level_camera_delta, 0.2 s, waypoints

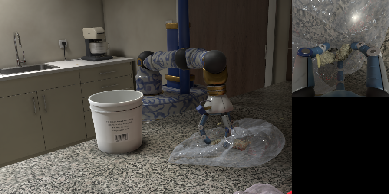R 221 380 865, 6 99 -13, -22 14 97, 61, tips 0 -39 147, 34 19 147, -34 19 147. Camera 404, -1 25 97, 100 5 0

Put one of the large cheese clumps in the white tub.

R500507500500500500501t500499500i500500500m500500500
